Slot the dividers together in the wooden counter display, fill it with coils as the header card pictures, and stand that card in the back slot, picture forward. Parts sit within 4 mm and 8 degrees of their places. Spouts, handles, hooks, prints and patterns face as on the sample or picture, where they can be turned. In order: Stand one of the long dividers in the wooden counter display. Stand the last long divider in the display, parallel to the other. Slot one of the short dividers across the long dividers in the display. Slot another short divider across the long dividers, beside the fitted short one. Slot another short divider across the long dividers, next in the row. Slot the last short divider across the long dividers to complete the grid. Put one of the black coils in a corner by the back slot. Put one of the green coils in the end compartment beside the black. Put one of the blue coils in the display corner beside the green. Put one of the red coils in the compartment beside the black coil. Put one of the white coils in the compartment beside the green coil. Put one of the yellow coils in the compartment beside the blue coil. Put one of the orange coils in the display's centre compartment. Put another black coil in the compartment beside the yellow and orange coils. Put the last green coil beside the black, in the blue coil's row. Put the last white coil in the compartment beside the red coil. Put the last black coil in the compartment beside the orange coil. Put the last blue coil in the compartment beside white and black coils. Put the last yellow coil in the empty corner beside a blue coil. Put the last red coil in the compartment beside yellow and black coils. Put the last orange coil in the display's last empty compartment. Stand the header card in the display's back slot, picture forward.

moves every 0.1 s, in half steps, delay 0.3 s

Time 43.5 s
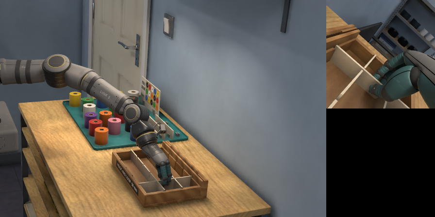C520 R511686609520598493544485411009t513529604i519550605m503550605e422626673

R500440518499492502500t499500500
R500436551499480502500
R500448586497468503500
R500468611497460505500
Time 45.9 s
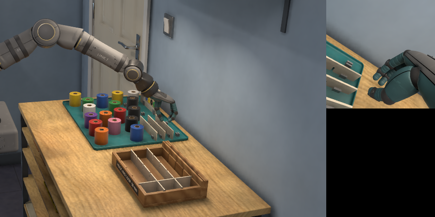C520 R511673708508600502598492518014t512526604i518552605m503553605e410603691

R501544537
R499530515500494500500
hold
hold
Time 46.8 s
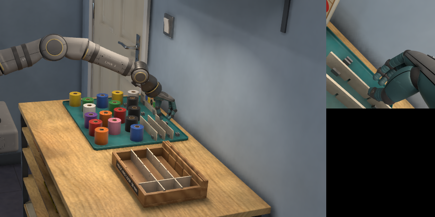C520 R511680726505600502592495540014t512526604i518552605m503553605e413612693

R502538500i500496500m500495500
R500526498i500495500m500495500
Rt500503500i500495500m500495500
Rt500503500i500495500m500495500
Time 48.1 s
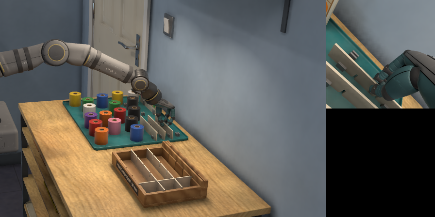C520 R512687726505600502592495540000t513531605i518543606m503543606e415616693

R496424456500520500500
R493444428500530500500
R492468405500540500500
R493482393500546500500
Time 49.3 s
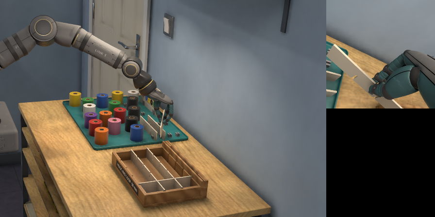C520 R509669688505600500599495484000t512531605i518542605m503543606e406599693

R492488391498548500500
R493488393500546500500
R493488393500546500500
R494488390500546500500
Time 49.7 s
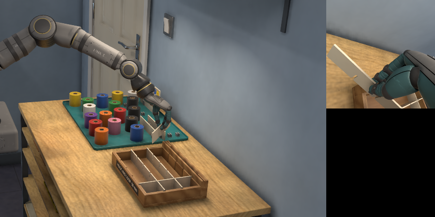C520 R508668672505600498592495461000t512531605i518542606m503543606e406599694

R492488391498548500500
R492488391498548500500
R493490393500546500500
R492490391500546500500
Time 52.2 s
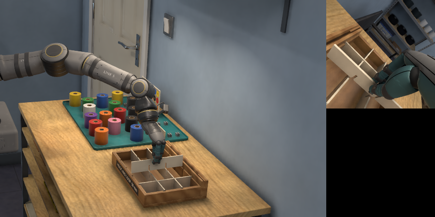C520 R505675622501600498539498408000t512531605i518542606m503543606e420618677

R502512500
R500514500
R500512502
R500508502
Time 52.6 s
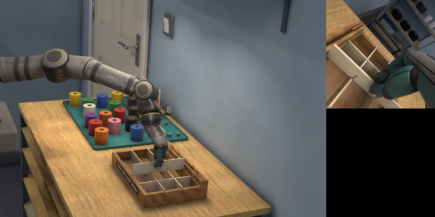C520 R506677621498600501538502408000t512531605i518542606m503543606e421621671

hold
hold
hold
hold
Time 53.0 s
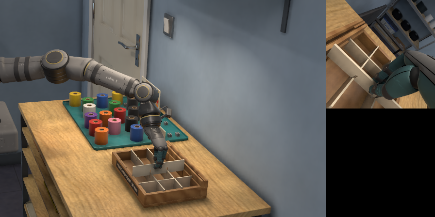C520 R506678622498600502538502408000t512531605i518542606m503543606e421622671

R500516500t501512496i499496499
R500530500502500501500t502517493i499493497m501495498
R502542500503500503500t502519492i499490496m501494498
R502544500503500505500m501493497
R502534500503500503500
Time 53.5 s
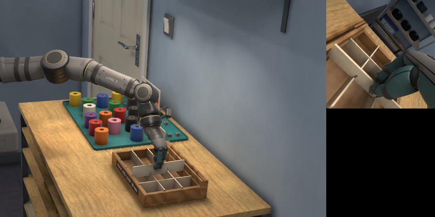C520 R506679622498600502538502408000t512532605i518543606m503543606e421623671

hold
hold
hold
R502502500t501509497i498495498m500497498
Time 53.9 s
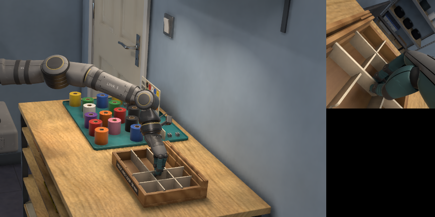C520 R506685622496600503538504408000t513532604i519542606m504543606e422626669

R502500500t499500500i499500500m500499500
Rt500499500i500501500m500501500
R500500500t500499500i501501501m500502500
Rt500499500i501502501m500502500
Rt500498500i500503501m500503500
Rt501492499i500513500m500508499
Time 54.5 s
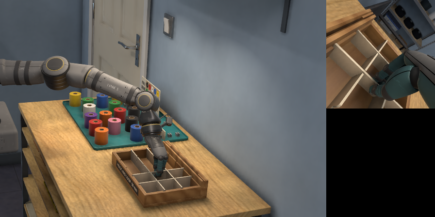C520 R506685622496600503538505408001t512530605i519543606m504544606e422626668

Rt501494499i499512500
Rt500497500i499506499m499505500
Rt500501500i499500499m499502500
R500484500t500502500
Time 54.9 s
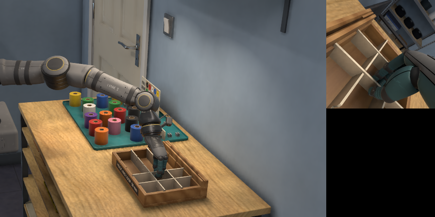C520 R506685622496600504538505408012t513526604i519550607m504549605e422626669

R500458502t500502500
R501438520500492500500i500499500
R500434549500478498500e487446557
R497448581500464498500m500499500
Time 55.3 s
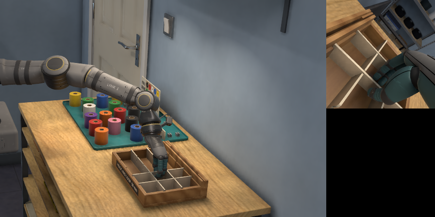C520 R506683622496600504538505408015t513525604i518553606m504553605e422625669

R495470600499456496500
R495486608500454498500
R496496610500452498500
R496498610500452498500
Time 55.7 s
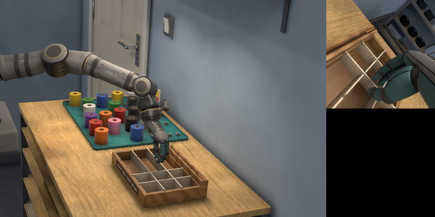C520 R506674630497600503550504414014t513526604i518552606m504552605e420618676

R495498608499452496500
R497498608499452496500
R497498608499452496500
R498498610500452498500
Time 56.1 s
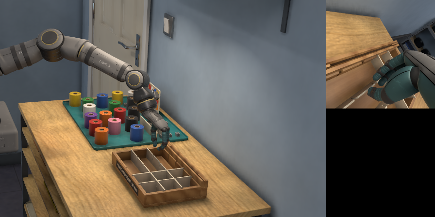C520 R506673651498600501575502433013t513526604i518552606m504552605e413607690

R497498608501452498500
R498498610501452498500
R497498608501452496500
R497498608499452496500
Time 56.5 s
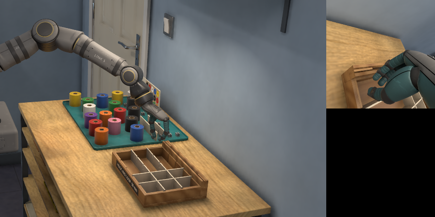C520 R505673667500600500589501454013t513526604i518552606m504552605e409602693

R497496608499452496500
R497496608500450498500
R497496608501450498500
R497498608501452498500
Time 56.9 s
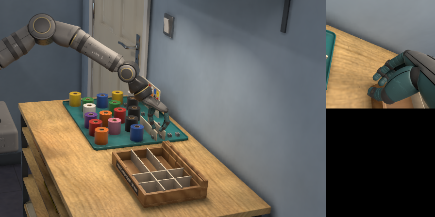C520 R505673685501600500598499480013t513526604i518552606m504552605e405598694

R497498608501452496500
R497502608501452496500
R497508608501452496500e513520501
R497522591501458498500
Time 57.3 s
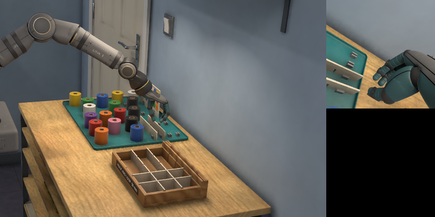C520 R504673704503600501600497509013t513526604i518552606m504552605e405596692

R498540566501470498500
R498544535500484500500
R501532514
R501514504500498500500
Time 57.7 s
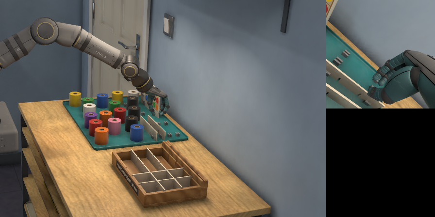C520 R504675721505600502594495535013t513526604i518552606m504552605e407599692

hold
hold
hold
R500514500
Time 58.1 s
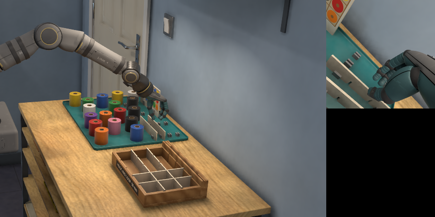C520 R504680724505600502592495539013t513526604i518552606m504552605e409603693

R502528500t500502500i500496500m500497500
R502538500t500505500i500494500m500495500
R501538498i500494500m500495500
Rt500505500i500493500m500495500
R500514498t500504500i500494499m500495500
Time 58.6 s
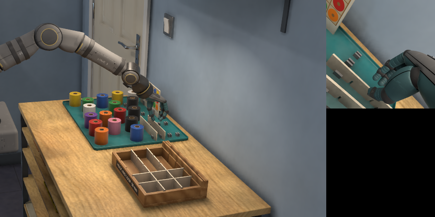C520 R504682724505600502592495539012t513526604i518551606m504551605e410604693

Rt500504500m500495500
Rt500503499m500500499
Rt500505498i500497499
Rm500500499
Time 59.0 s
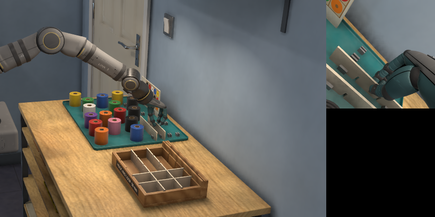C520 R504687724505600502592495539001t513531605i518544606m504545606e411606692

hold
Rt501503499i499496499
R500488500
R500466500
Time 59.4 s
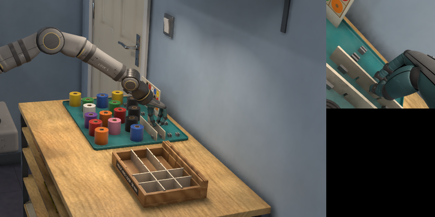C520 R504687724505600502592495539000t513532604i518544606m503545605e411606692

R501440496500502500500
R501420485500506500500
R500422465500516500500
R498446441500528500500
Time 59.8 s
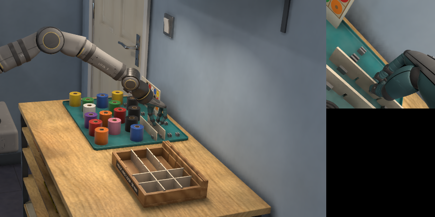C520 R504684724505600502592495539000t513531604i518543606m503545605e410604693

R495472419500540500500
R496486408500546500500
R496490406500548500500
R496492406500548500500
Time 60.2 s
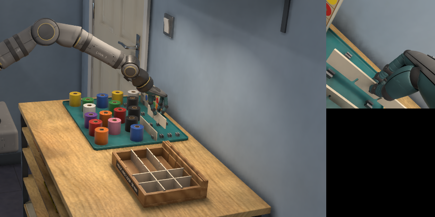C520 R504673718505600501595495529000t513531604i518543606m503545605e406597693

R496492406500546500500
R496492406500546500500
R496492406500548500500
R496494406498548500500
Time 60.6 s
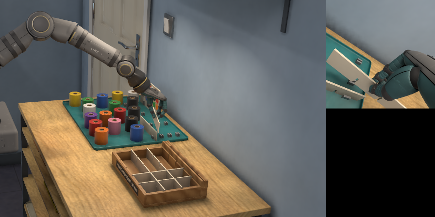C520 R503671702505600501600495502000t513531604i518543606m503545605e402595695

R496492406498548500500
R496492406498546500500
R496492408500546500500
R498492406500546500500
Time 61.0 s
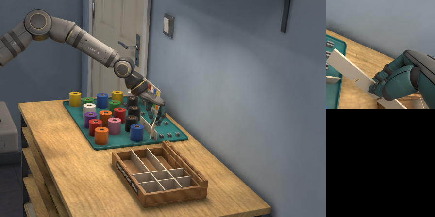C520 R502670687505600499597495475000t513531604i518543606m503545605e401596698

R498492406498548500500e517534510
R498492406498548500500e520538507
R496494408498548500500
R496494406500546500500
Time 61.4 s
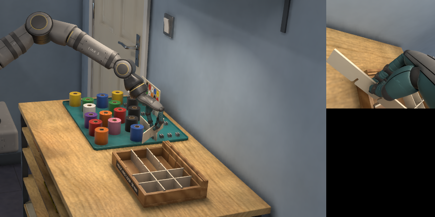C520 R502669673505600498588495453000t513531604i518543606m503545605e402598699

R496492406500546500500
R496492406500546500500
R496496406498548500500
R496502408498548500500
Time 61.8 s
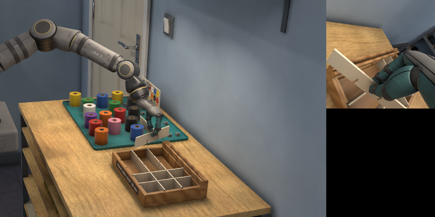C520 R501668655503600497569495428000t513531604i518543606m503545605e408606698

R496518423498540500500
R498538449500526500500t500505499i500498499
R498544476
R500532492
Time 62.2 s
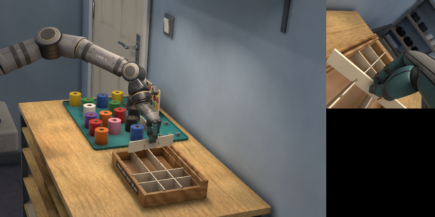C520 R500667641502600496550495413000t513531604i518543606m503545605e412610694

hold
hold
hold
R502502500502504500500
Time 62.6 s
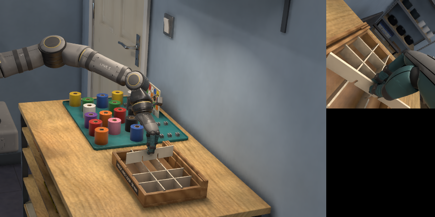C520 R500673635502600495539495408000t512531605i518542605m503545605e415615691

R502504500502510500500
R503504497504514499500
R504504499504516499500
R504504499504516499500
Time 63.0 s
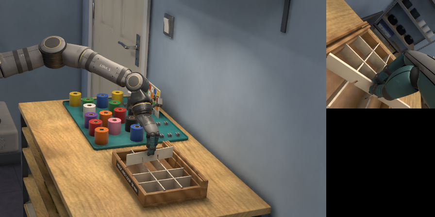C520 R500674635502600496538495408000t512531605i518541605m503545605e415616691

R504506499504514499500
R504506499504514499500
R504506499504512499500
R503506497502510500500
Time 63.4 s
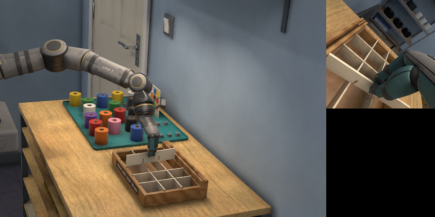C520 R501675635502600498529497404000t512531605i518541605m503545605e417618688

R504506499
R502512500
R500514500
R500514500
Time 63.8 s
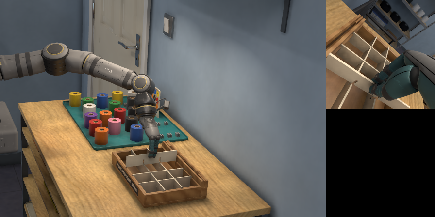C520 R502676634502600499523499403000t512531605i518541605m503545605e418620686

hold
hold
hold
R500516498502500500500t502508498
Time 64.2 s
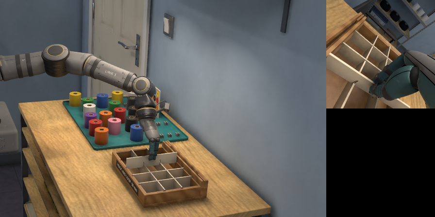C520 R502678635502600499523499403000t512531605i518541605m503545605e418621686

R500530498t503513495i500497499m500497499
R500542498501500498500t503518493i499493497m500495498
R500544500
R500534500t503517493
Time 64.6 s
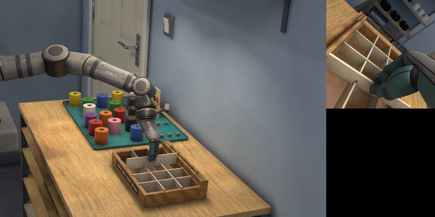C520 R502679635503600500523499403000t512531605i518541605m503545605e419621686

hold
hold
hold
R500502500t502509497i500497499m500498499
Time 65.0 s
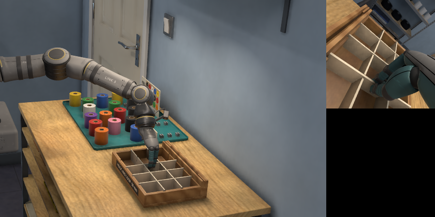C520 R502685635504600500523499403000t512532604i517541605m503544605e419624686

R500500500t500500501i500501500m500499500
Rt500499500m500501500
Rt500499500i500502501m500502500
Rt500499499i500503501m500503500
Rt500498499i500504501m500503500
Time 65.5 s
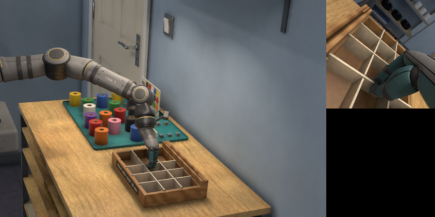C520 R502685635504600500523499403000t512530605i517541605m503545605e419624686

Rt501494500i500514501m500506500
Rt501495500i500511500
Rt501498500i500507499
Rt500501500
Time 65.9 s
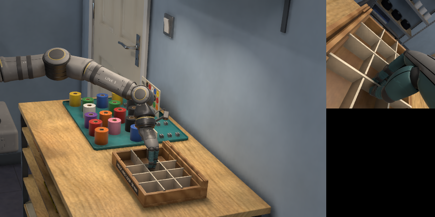C520 R502685635503600500523499403005t512528604i517544606m503548605e419624686

R500484500
R500458500t500501500
R499438515500492500500t500501500i500499500m501500500
R497436540500478500500
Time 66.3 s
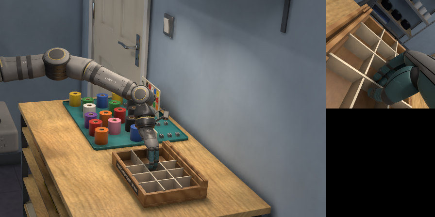C520 R502685635503600500523499403015t512525604i517553606m503552605e419624686

R495452563500464500500e468454555
R494474578498456500500e463458560
R495490581498452500500e462462554
R495500581498452499500
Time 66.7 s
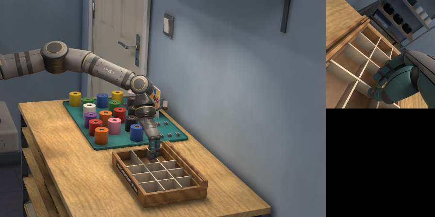C520 R502676638504600500530499404014t512526604i517552606m504552605e417619688

R495502581500452498500
R493502582500452498500
R495502583500452500500
R495502581498452500500
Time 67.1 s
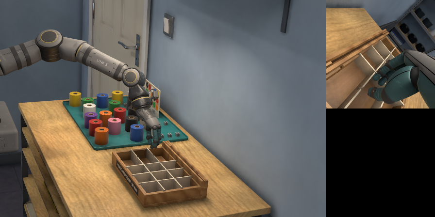C520 R501674652504600500555498416013t512526604i517552606m504552605e411612697

R495502581498452500500
R495502581498452499500
R495502581500452498500
R495502581500452498500
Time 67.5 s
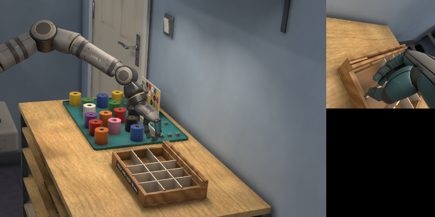C520 R500675668504600500578497437013t512526604i517552606m504552605e404604702

R495500581500452500500
R495500581498452500500
R495500581498452500500
R495502581500452500500
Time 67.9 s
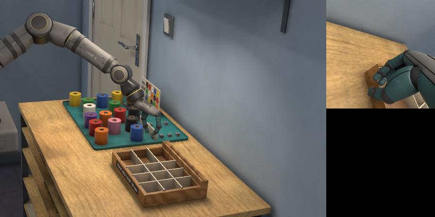C520 R499675682505600501592496462013t512526604i517552606m504552605e401597700

R495502581500452498500
R495502581500452498500
R495502581500452498500
R495500581500452500500
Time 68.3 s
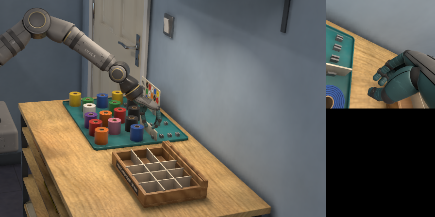C520 R498675694505600501599496485013t512526604i517552606m504552605e400594698

R495500581500452500500
R497500581500452500500
R497508571500456500500
R497522556500466500500
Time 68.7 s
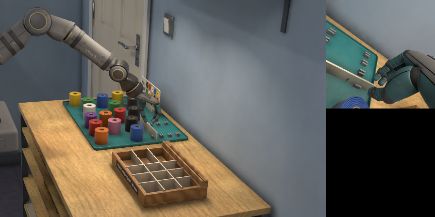C520 R497676708505600501599495514013t512526604i517552606m504552605e401592693

R498526535500478500500
R498520519
hold
hold
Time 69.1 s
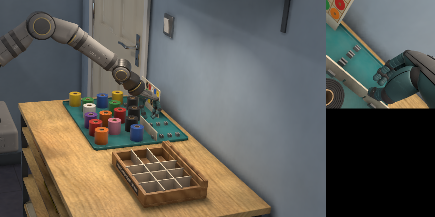C520 R496678719505600502593495537013t512526604i517552606m504552605e405593688

hold
hold
hold
R500502498
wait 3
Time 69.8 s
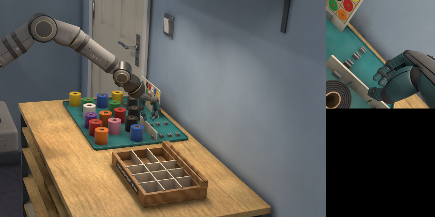C520 R496680721505600502592495539013t512526604i517552606m504552605e406595688

R501514498
R501530498t500503500i500496500m500497500
R501540498t500505500i500494500m500495500
R500538500i500494500m500495500
R500524500t500505500i500493500m500495500
